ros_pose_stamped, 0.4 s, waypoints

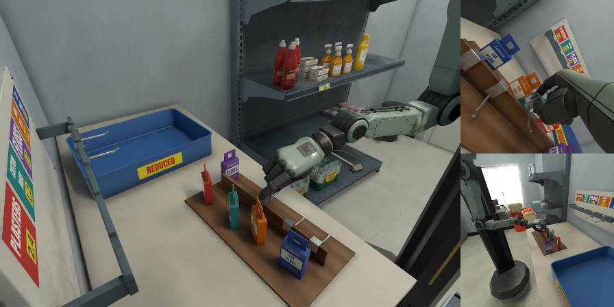R 368 396 96, 49 26 -83, 24 88 41, 0, tips 24 69 139, 29 99 150, 7 43 92, -13 40 81. Camera 178 892 552, 45 -70 -54, -84 -54 -1
pose: {position: {x: 0.3677, y: 0.3962, z: 0.0965}, orientation: {x: 0.171, y: 0.942, z: 0.177, w: 0.227}}
gripper: {position: 0.0000}
thumb: {thumb_x: 0.0244, thumb_y: 0.0688, thumb_z: 0.1391}
index: {index_x: 0.0287, index_y: 0.0989, index_z: 0.1504}
middle: {middle_x: 0.0067, middle_y: 0.0428, middle_z: 0.0920}
ring: {ring_x: -0.0128, ring_y: 0.0398, ring_z: 0.0813}

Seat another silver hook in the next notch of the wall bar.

pose: {position: {x: 0.4042, y: 0.4427, z: 0.1681}, orientation: {x: 0.178, y: 0.941, z: 0.174, w: 0.228}}
thumb: {thumb_x: 0.0240, thumb_y: 0.0769, thumb_z: 0.1342}
index: {index_x: 0.0283, index_y: 0.0938, index_z: 0.1502}
middle: {middle_x: 0.0070, middle_y: 0.0419, middle_z: 0.0917}
ring: {ring_x: -0.0127, ring_y: 0.0398, ring_z: 0.0813}
